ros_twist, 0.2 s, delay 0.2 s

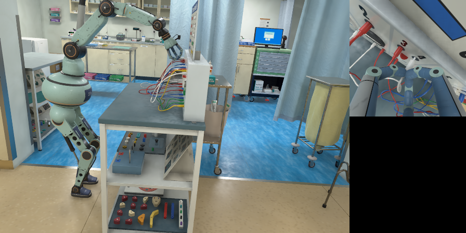R 696 -82 1122, 56 3 -83, 12 -99 5, 0, tips 0 -11 133, 4 1 131, -6 7 135. Base. Camera 667 -1878 1336, 2 94 -33, 100 1 7

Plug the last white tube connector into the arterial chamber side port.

twist: {linear: {x: 0.001, y: -0.008, z: -0.021}, angular: {x: 0.00, y: 0.03, z: -0.02}}
gripper: {position: 0.000}
thumb: {thumb_x: 0.000, thumb_y: 0.000, thumb_z: 0.000}
index: {index_x: 0.000, index_y: 0.000, index_z: 0.000}
middle: {middle_x: 0.000, middle_y: 0.000, middle_z: 0.000}
cmd_vel: {linear: {x: 0.000, y: 0.000}, angular: {z: 0.00}}
